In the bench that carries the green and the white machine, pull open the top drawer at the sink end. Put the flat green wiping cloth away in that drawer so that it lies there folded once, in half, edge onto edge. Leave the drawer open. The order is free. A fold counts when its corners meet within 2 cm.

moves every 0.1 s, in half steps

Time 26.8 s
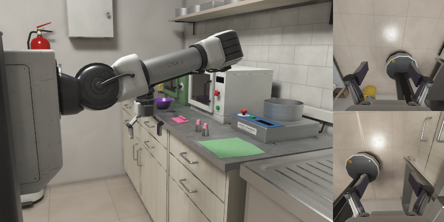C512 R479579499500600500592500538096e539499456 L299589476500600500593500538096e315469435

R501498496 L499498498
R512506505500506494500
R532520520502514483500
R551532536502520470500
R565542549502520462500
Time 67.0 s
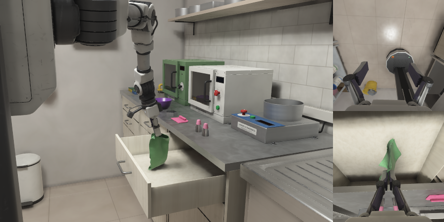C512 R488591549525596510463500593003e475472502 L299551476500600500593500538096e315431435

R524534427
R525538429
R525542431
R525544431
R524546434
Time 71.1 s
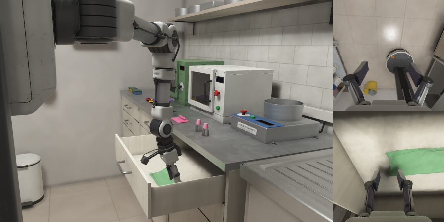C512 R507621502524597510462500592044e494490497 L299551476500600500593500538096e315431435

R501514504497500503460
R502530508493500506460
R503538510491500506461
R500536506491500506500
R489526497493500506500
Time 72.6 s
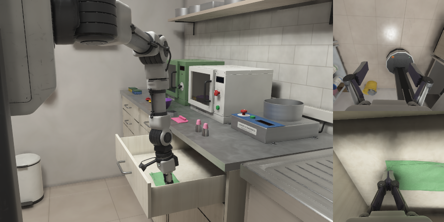C512 R502632500517599502462505592000e487500498 L299551476500600500593500538096e315431435

hold
hold
R499484498
R503462495
R512446482501500496500
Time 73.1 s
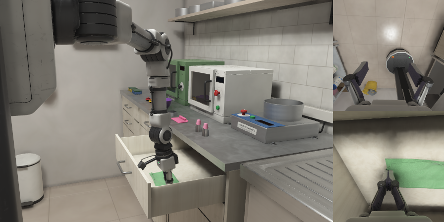C512 R502630500517599502462505592000e489496498 L299551476500600500593500538096e315431435

R522444467504500491500
R527452460505500488500
R525462462505500488500
R517478477
hold
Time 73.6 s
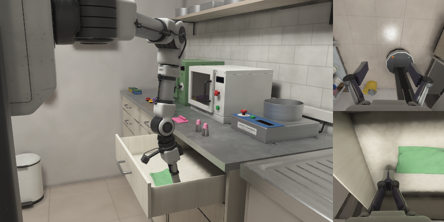C512 R508618493524597505462504592000e501487494 L299551476500600500593500538096e315431435

hold
hold
R483512507497500503500
R467528517494500508500
R459536525494500510500
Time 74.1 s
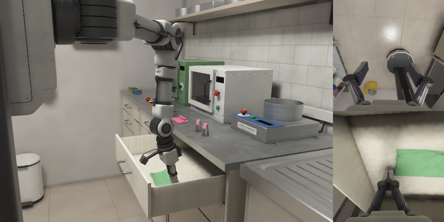C512 R506620494523597504462505592000e496489496 L299551476500600500593500538096e315431435

R459536525494500510500
R471532516496502509500
R485528504498502507500
R494520493
R495512489
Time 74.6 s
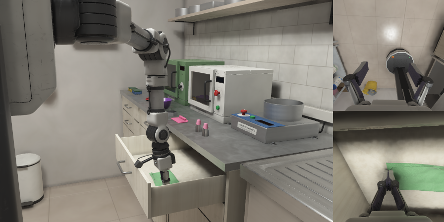C512 R499629499516599499463507592000e486497499 L299551476500600500593500538096e315431435

R494510487
R495510489
R497512490
R498510492
R498506494
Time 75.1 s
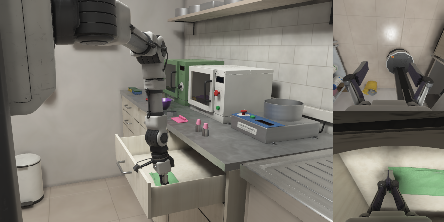C512 R498632497516599499462507592000e484500499 L299551476500600500593500538096e315431435

hold
hold
hold
R501482498
R505456495
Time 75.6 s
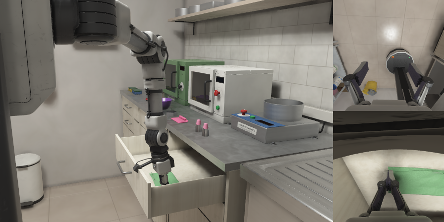C512 R498631497515599499462507592000e485499499 L299551476500600500593500538096e315431435

R512436484503500495500
R521432470506498490500
R525438462505498488500
R524448467503500489500
R515468479502500493500
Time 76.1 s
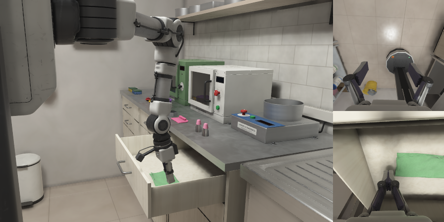C512 R503616491522598503462505592000e500485495 L299551476500600500593500538096e315431435

hold
R499498496
hold
R498494499500500500540
R493472504
